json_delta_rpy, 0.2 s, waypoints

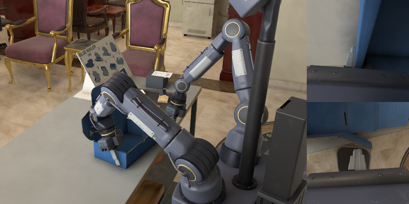R 410 -159 73, 13 16 -98, 11 -98 -14, 0. L 460 130 27, -39 -5 -92, 11 -99 0, 9. Base. Camera -439 1104 945, 54 -72 -44, -79 -61 2

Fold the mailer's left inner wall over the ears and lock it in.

{"right": {"position": {"x": 29.4, "y": -10.9, "z": -5.3}, "rotation": {"roll": -2.0, "pitch": -2.9, "yaw": -0.8}}, "left": {"position": {"x": -1.8, "y": -0.2, "z": -7.0}, "rotation": {"roll": -0.1, "pitch": 0.6, "yaw": 0.0}, "grip": 0.06}, "base": {"forward": 0.0, "left": -0.2, "turn_left": -0.1}}
